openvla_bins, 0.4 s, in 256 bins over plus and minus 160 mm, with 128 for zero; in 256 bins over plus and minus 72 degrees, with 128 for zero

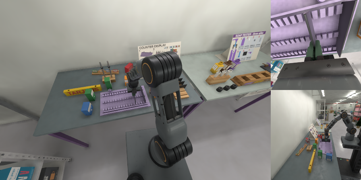R -15 26 778, 0 61 79, 98 -17 13, 3. Base. Camera 709, 0 -61 -79

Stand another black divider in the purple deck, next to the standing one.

128 132 134 128 128 128 1 128 128 128
